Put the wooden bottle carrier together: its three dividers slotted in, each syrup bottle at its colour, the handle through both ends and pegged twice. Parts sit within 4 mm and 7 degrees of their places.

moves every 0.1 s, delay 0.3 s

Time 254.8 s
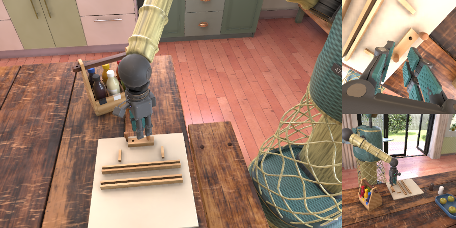C545 R472662396500600501455500589028e514547492

R500521500e495513497
R501519500
R501512500
R501505500
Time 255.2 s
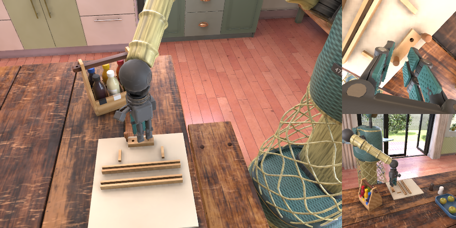C545 R472668395500600501455499589028e513551491

hold
hold
R500500500500500500472
hold
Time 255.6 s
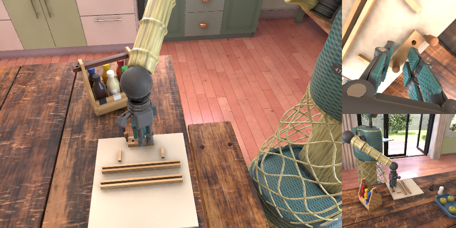C545 R472671396500600501455499589028e512552490

hold
hold
R500496500
R500490500
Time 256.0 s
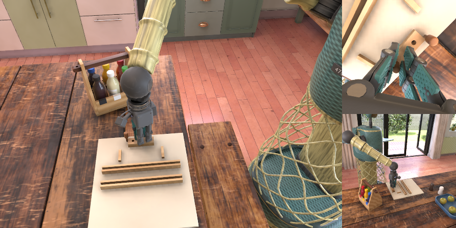C545 R472671396500600501455499589012e512552490

R499479500
R498467501e506485509
R493457506e507484515
R484454512500500500500e508484518
